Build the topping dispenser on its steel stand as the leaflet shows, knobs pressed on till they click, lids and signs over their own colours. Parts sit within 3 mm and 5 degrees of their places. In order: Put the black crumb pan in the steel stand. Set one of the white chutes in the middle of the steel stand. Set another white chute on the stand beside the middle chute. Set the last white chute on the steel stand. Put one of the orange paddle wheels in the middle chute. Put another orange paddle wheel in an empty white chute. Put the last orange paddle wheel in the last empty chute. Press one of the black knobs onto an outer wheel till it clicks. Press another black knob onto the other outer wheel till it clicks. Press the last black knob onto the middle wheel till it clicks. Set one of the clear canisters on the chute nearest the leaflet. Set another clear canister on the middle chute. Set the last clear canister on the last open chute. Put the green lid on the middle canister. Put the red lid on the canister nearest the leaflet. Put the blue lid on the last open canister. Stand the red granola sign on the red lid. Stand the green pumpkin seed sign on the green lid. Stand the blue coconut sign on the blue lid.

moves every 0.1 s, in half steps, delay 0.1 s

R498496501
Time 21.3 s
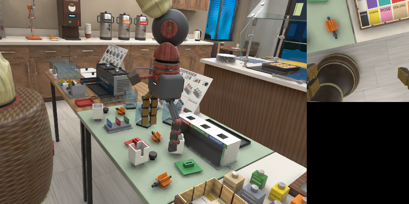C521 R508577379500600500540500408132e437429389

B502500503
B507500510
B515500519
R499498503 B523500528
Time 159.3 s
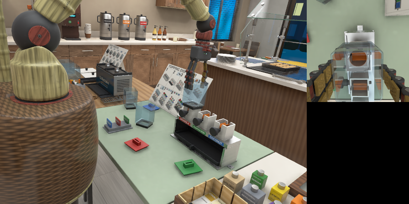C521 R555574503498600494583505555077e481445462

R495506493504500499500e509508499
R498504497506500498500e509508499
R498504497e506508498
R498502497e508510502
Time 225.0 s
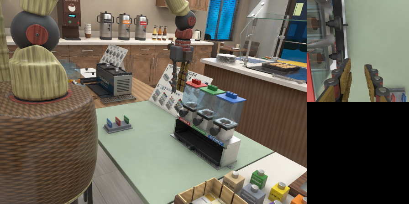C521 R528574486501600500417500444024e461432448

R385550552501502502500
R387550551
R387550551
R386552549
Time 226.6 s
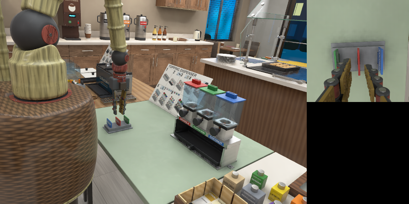C521 R462620517500600500416500445024e445452484

hold
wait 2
R502498496
R504498495
hold
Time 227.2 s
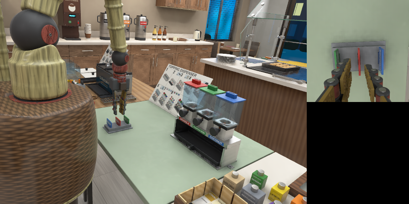C521 R463620517500600500416500445024e445452484

hold
hold
R497522495
R493548493500502500500
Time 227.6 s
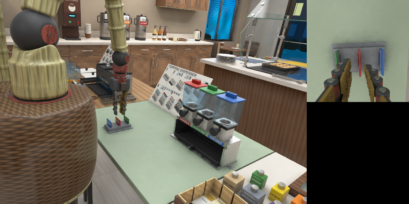C521 R463621517500600500416500445024e446453484

R494560492
R499550498
R501528497
hold
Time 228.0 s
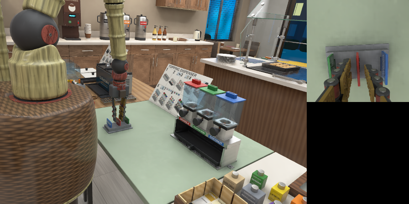C521 R462631517500600500416500446024e448461489

hold
hold
R499498498500500500476
R500498500
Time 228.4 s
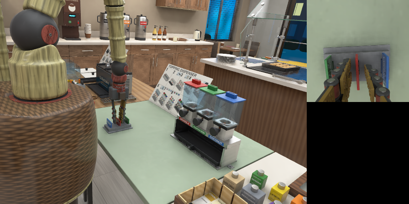C521 R462633516500600500416500446024e448462490

hold
R501496497
hold
hold
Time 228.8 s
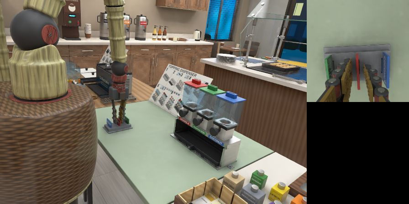C521 R462633516500600500416500446019e448462490

hold
hold
hold
hold
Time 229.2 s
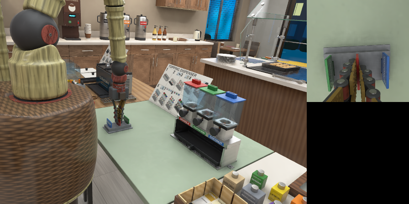C521 R462633516500600500416500446004e448462490

R501494497
R501474497
R505452497
R525428490499500498500
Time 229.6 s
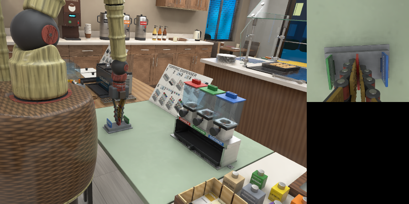C521 R462630516500600500416500446003e448461489

R548416482
R576406477
R593404473496500498500
R602402471
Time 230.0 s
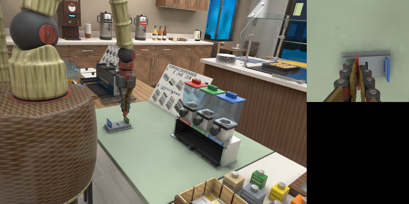C521 R471616514500600500416500446003e449449479

R603402470495500496500
R603400470
R602400469495500496500
R601400470
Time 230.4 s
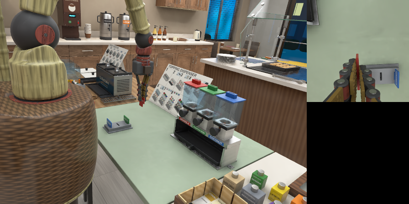C521 R494594507502600498416501446003e452438466

R601400470493498497500
R603400470
R603400470496500498500
R604402472496500498500
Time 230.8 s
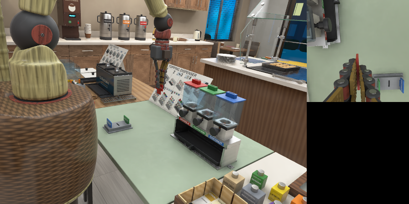C521 R515574501503600496416500445003e454431456

R608404477495500496500
R615412484
R618422494496500498500
R612446508
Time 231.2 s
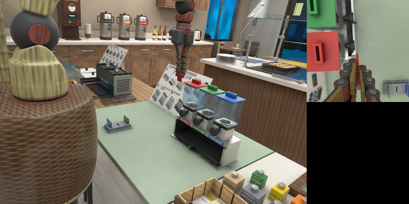C521 R537556497504600494416500446003e458429452

R597468521
R566492522
R536502517
R509504506
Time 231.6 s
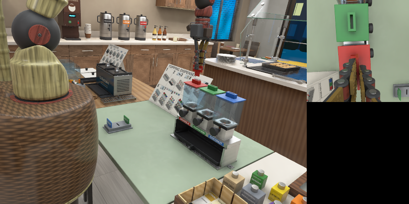C521 R555551501504600492416499446003e469435455

R498498501501500497500
hold
hold
hold
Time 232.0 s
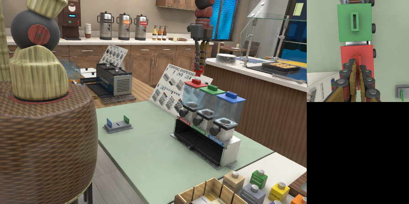C521 R555551501505600492416500446003e470436456

hold
hold
R497496499
hold
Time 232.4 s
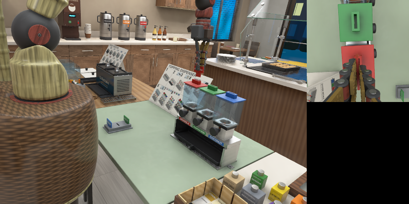C521 R555551501505600492416500446003e470436456

hold
hold
R497500499500498500500
R497504499
R496508501500498500500
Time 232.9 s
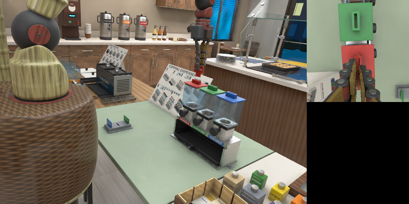C521 R555552502505600492417500445003e470436456

R497508499
R497508499
R496508501
R494506502
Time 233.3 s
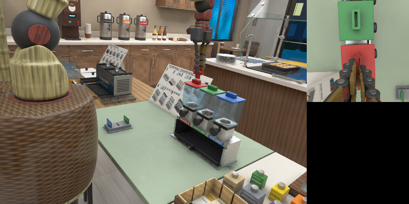C521 R555554502505600492417500444003e471437457

R495504503
R495502503
R496502501502498499500
R497502499503498501500
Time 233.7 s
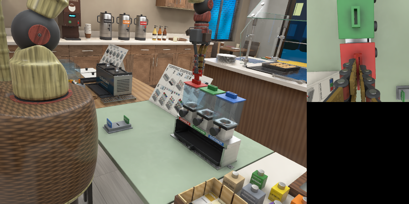C521 R554556503505600492417500444003e471437457

R499502496507500503500
R501502494508502504500
R503504493508500504500
R501506494505500504500
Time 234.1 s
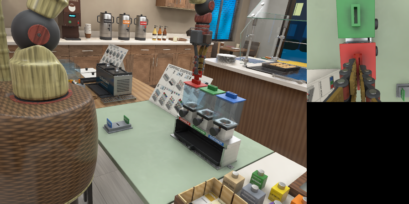C521 R555557502503600496417501444003e472438456

R499508496505500504500
R498508497505500504500
R498506497
R498506497
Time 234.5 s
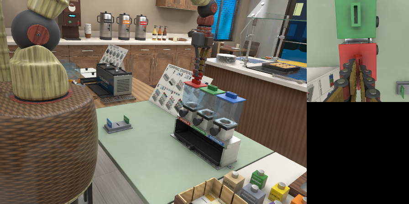C521 R555559502501600500417500444003e473438455

hold
hold
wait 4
R496496498
hold
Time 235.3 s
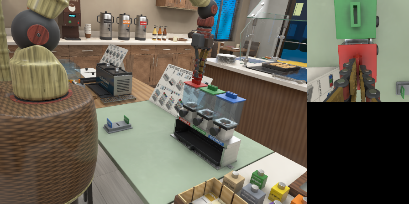C521 R555560502501600500417500444003e474439455

hold
hold
R499496498500500500510
hold
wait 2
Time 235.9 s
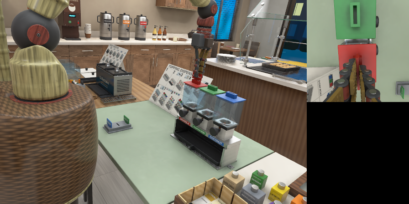C521 R555560501501600500417500444003e474439455

hold
hold
hold
hold
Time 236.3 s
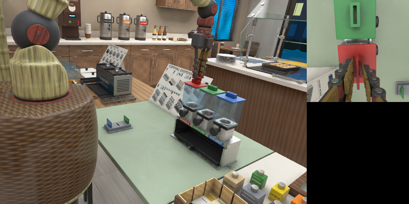C521 R555560501500600500417500444016e474439455

hold
hold
hold
R497466499
R491440501
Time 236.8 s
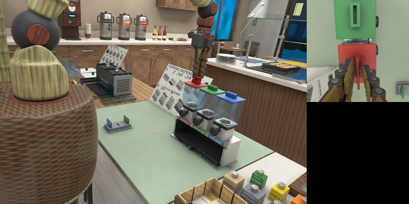C521 R555560501500600500417500444016e474439455

R470438506
R442468511
R416514519
R402554526
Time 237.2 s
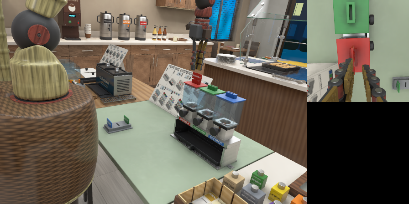C521 R551551502501600500417501444016e467433453

R394584526
R397590527
R399592523501502502500
R400590520
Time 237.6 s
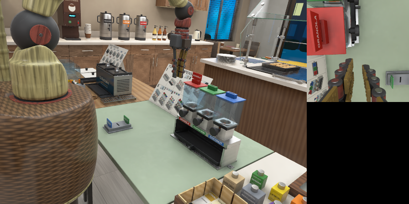C521 R529565509501600499417500444016e461433457

R398590521
R398592521
R399592523
R402592524
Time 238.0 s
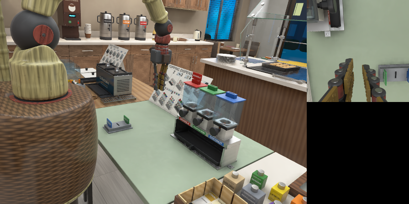C521 R509585514501600499417500445016e457437464

R402590524
R401590522
R404588520
R412582520503502501500
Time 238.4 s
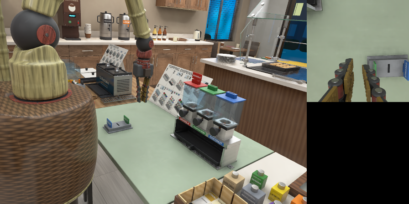C521 R489604519500600499417500445016e454445475

R431564516
R449544511
R475524505
R490514500
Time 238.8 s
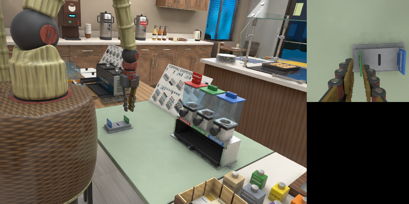C521 R474617523501600500416500445016e450453484

hold
hold
hold
hold
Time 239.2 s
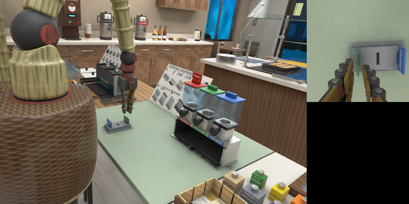C521 R472621523500600500416500445016e450455486

hold
hold
R503498498
hold
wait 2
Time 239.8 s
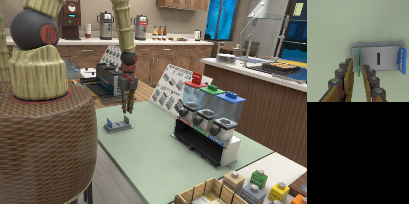C521 R473621523500600500416500445016e450455486

R498522497
R498548497
R499560496
R502548499500500500500
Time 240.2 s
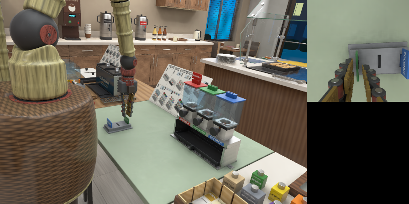C521 R472627523500600500416500445016e452459488

R499526496
hold
hold
hold
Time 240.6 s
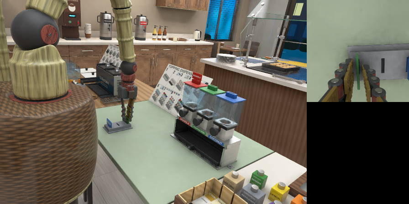C521 R472633523500600500416500445016e453464491

R501498497
R502500499
hold
hold
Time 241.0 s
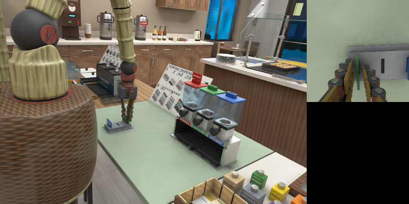C521 R473633523500600500416500445016e453465491

hold
R501496497500500500484
hold
hold
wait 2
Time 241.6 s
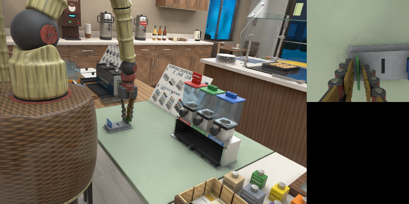C521 R473633523500600500416500445016e454465491

hold
hold
hold
R499486498
